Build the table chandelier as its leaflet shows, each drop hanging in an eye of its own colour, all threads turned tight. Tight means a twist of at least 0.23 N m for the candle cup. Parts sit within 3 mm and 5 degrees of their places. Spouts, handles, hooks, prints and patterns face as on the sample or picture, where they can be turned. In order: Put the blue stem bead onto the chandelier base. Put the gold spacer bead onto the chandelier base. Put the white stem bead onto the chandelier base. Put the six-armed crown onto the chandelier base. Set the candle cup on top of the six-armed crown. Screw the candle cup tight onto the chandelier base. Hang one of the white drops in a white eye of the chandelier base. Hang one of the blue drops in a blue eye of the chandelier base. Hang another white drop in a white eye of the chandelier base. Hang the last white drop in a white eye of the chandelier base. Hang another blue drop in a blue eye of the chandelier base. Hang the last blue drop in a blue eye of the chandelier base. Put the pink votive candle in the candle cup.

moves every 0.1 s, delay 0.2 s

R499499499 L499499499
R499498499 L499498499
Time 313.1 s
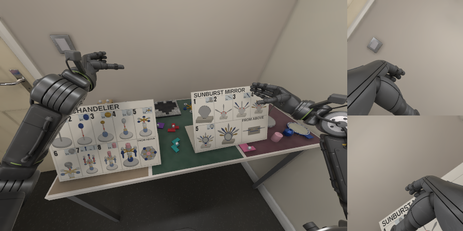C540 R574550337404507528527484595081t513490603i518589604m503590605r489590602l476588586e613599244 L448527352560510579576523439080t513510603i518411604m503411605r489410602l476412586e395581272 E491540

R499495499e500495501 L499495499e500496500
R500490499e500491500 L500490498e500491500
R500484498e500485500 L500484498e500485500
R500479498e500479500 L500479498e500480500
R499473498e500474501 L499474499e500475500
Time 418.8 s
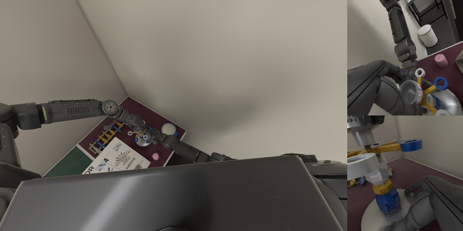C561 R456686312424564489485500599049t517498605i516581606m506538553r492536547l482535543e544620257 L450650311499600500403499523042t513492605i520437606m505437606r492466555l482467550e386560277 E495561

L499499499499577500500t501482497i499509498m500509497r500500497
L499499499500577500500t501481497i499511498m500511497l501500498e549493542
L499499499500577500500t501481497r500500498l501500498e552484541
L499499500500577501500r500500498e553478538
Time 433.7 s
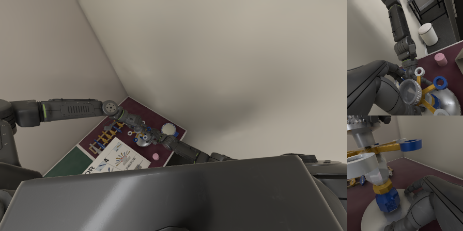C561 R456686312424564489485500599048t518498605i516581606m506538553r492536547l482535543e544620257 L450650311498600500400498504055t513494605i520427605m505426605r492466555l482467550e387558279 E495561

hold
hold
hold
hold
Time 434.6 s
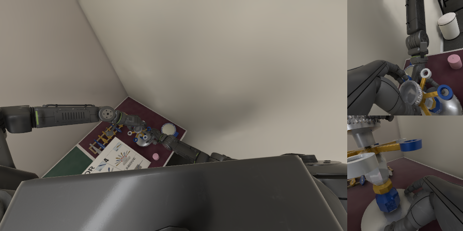C561 R456686312424564489485500599048t518498605i516581606m506538553r492536547l482535543e544620257 L450650311501600500401501486050t513492605i520430605m505429605r492466555l482467550e384558275 E495561

L501499500500514500500t499501500i500504500m500505500
L500500499500533501500i500504500m500505500
L500500499500552501500i500499500m500505500e519513521
L500500499500566500500t500499500i501500500m499500500
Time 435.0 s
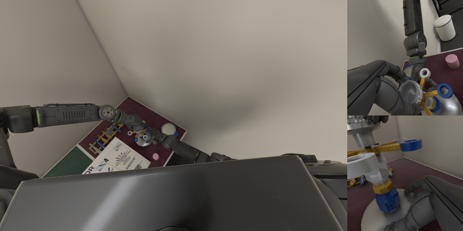C561 R456686312424564489485500599048t518498605i516581606m506538553r492536547l482535543e544620257 L450650311500600500400500492042t513490605i520435605m506435605r492466555l482467550e384559275 E495561

L500500498500573499500t500492499i500503500m500503499r500500499l500500499e536510538
L500500498500576499500t501485498i500507499m500506498r500500497l500500498
L500499498499577499500t501481497i499509499m500509498e545502541
L500499499499577500500l501500498e549493542
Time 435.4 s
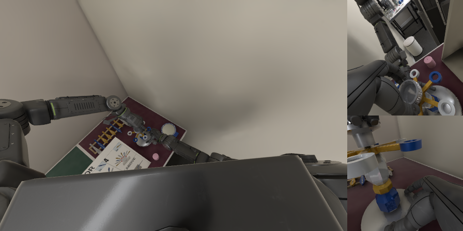C561 R456686312424564489485500599048t518498605i516581606m506538553r492536547l482535543e544620256 L450650311499600500414499550042t513490605i520435605m505436605r492466555l482467550e391563282 E495561

L500499499499577501500t501481497i499510499m500510498r500500498l501500498e553481542
L499499499500577501500m500509498r500500498e553479538
L499499500500577501500m500508498r500500498l500500498e554473534
L498499500500577501500t500480497i499509498r500500498l500500498
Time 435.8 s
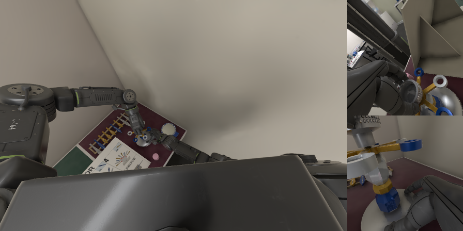C561 R456686312424564489485500599048t518498605i516581606m506538553r492536547l482535543e544620256 L450650310501600500468500595039t513489604i520437605m505438605r492466553l482467548e405562294 E495561

L498499501500577501500e543477521
L498499501500577501500r500500498l500499498
L498499501500574500500
L499499501500555500500e519486507
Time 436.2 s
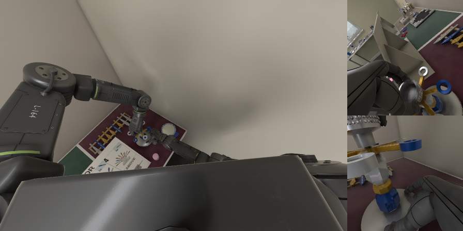C561 R456686312424564489485500599048t518498605i516581606m506538553r492536547l482535543e544620256 L450650310501600500556500583038t514489605i520437605m505438605r492467550l482467545e420555303 E495561

hold
L500499500501514500500m500509497r500499499l500499499
Lt500487498i499507499m500507498
Lt500485498i499508499m500508498
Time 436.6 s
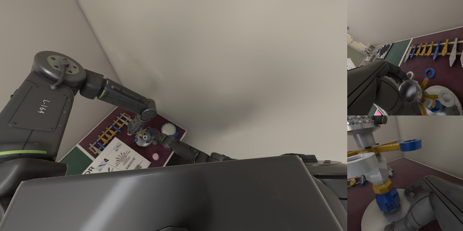C561 R456686312424564489485500599048t518499605i516581606m506538553r492536547l482535543e543620257 L449650311500600499595500532038t513488605i520437605m505437605r492467549l482466544e426550306 E495561

Lt501483497i499509498r500499499
Lt501487498i499507499m500507498
L500499500500498500500t500496500i500503500m500502500
L500499500500497500500t500501500i500499500m500499500r500501501
Lt500501500i500499500m500499500
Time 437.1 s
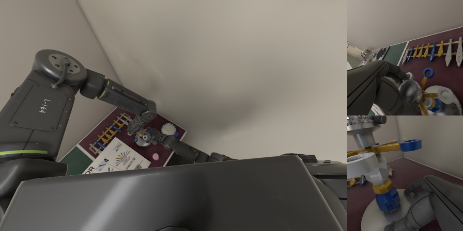C561 R456686312424564489485500599048t518498605i516581606m506538553r492536547l482535543e544620256 L449650311500600500596500528039t512488605i520437605m505437605r492465547l482465543e427550306 E495561

L500500500500497500500t500502500i500498500m500498500
L500500499500493500500t500502500i500498500m500498500
L499500499500486500500t501505500i500494500m500493500r500500501l500500501
L499500499500467500500i500493500m500492500r500500502l501502502
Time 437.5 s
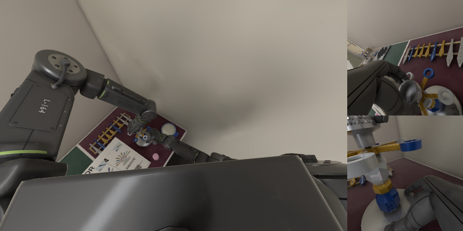C561 R456686312424564489485500599048t518498605i516581606m506538553r492536547l482535543e544620256 L449650311500600500595500531043t512490605i520435606m505435606r492466548l482465543e427550306 E495561

L500500499500449500500r500499504l500501504e484511494
L500500499500434500500t500501500r500500504l500501503
L501499499500427500500e473513489
L501499499500424500500l500500501
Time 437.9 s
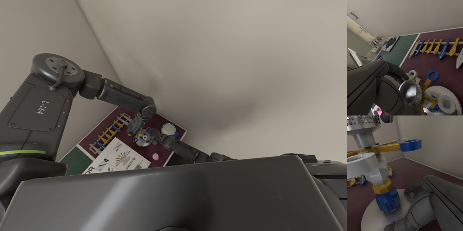C561 R456686312424564489485500599048t518499605i516581606m506538553r492536547l482535543e543620256 L449650311500600500583500556054t513495605i520428606m505427606r492466550l482467545e424552305 E495561

L501499499500424500500r499500503l500500503e462510481
L501500500500423499500
L501500500500423499500l501501502
L501500501500423499500r500500501
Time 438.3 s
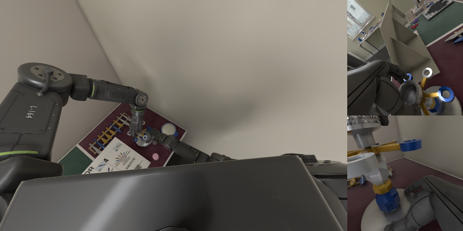C561 R456686312424564489485500599048t518499605i516581606m506538553r492536547l482535543e544620256 L449650310500600500519500598055t513495605i520427606m505426606r492466553l482467548e415556301 E495561

L500499501500423499500
L500499501500423499500
L500499501500423499500
L500499501500423499500
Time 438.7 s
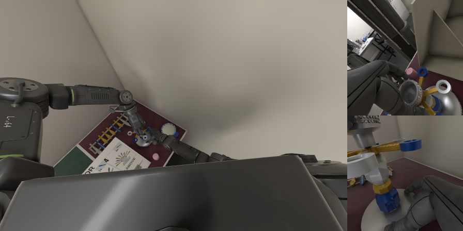C561 R456686312424564489485500599048t518499605i516581606m506538553r492536547l482535543e544620256 L450650310499600501441499581055t513495605i520427606m505426606r491466556l482468550e400558291 E495561

L500499501500427499500e467496461
L501498500500446498500
L502498499501468498500
L503498499501486498500
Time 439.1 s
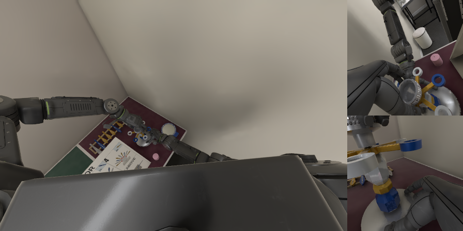C561 R456686312424564489485500599048t518499605i516581606m506538553r492536547l482535543e544620257 L450651311498600500401498512055t513495605i520427606m505426606r492466556l483468550e388558279 E495561

hold
hold
hold
hold
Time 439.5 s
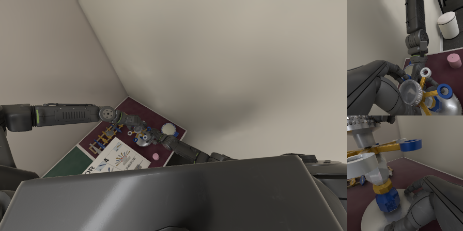C561 R456686312424564489485500599048t518499605i516581606m506538553r492536547l482535543e544620257 L450650311500600500401500485055t513495605i520427606m505426606r492466556l483468550e384557275 E495561

L501500499500502500500t500498500i500501500m501503500
L501500499500503500500t500496500i500503500m501505500
Lt500496500
L501499500500503500500t500496500i500504500m500506500
L501499500500506500500t500496500i500504500m500506500
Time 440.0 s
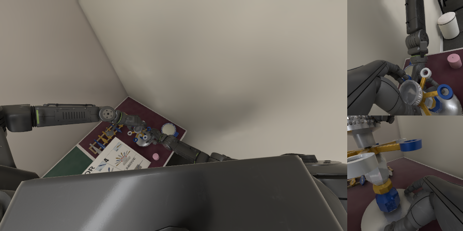C561 R456686312424564489485500599048t518499605i516581606m506538553r492536547l482535543e544620257 L450650311500600500401500486052t513494605i520428606m505429606r492466556l483468550e384557275 E495561

L500499499500514500500t500496500i500504500m500506500
L500500499500533500500t500501500i500505500m500506500
L500500499500552500500i500506500m500501500
L500500499500566500500i500506500m500501499e527515529
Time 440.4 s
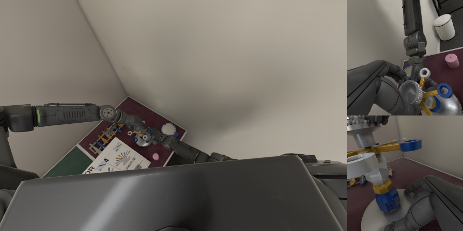C561 R456686312424564489485500599048t518499605i516581606m506538553r492536547l482535543e544620257 L450650311500600500400500492043t513490605i520433606m506435606r492466556l483468550e385558275 E495561

L500500498500573499500t500497500i499502500m500503499e535510537
L500500498500576499500t500490499i499505499m500507498r500500498l500499499
L500499499500577500500t501483498i499508498m500510497l500500498e545502541
L500499499499577501500t501481497i499509498m500510497r500500497e549492542
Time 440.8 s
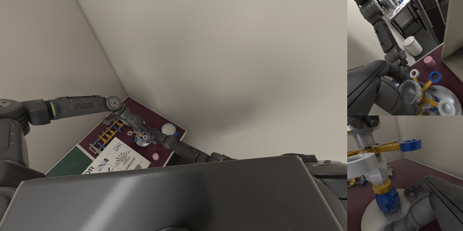C561 R456686312424564489485500599048t518499605i516581606m506538553r492536547l482535543e544620257 L450650311499600500409499541043t513492605i520436606m505436606r492466556l483468550e391563282 E495561

L499499499500577501500t500480497i499510498m499511497l501500498e554483543
L499499500500577501500r500500498l501500498e554479539
L499499500500577501500r500500498e549478531
L499499501500577501500r500500498l500500498e549476527
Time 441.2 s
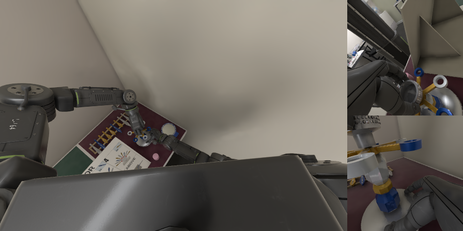C561 R456686312424564489485500599048t518499605i516581606m506538553r492536547l482535543e544620256 L450650310501600501478500597039t514490605i520438605m505438605r492466553l482467548e405562294 E495561

L499499501500577502500e545476522
L499499501500578502500t498480496r500500498l500500498
L499499501500574501500e531480512
L500499501500555501500
